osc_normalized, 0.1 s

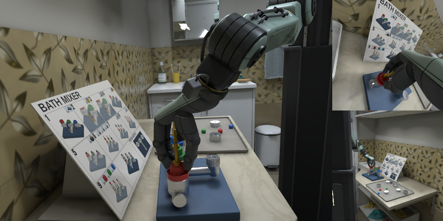R 746 -135 119, 0 -1 -100, -13 -99 1, 19, tips 13 37 147, 32 77 150, 8 74 148, -13 52 67. Base. Camera 1104 140 337, -75 -62 -23, -63 78 -7

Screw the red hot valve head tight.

[-0.007, -0.001, -0.003, -0.006, 0.003, 0.006, 0.94, 0.000, 0.000, 0.000, 0.000, 0.000, 0.000, 0.000, 0.000, 0.000, 0.000, 0.000, 0.000, 0.000, 0.000, 0.000]
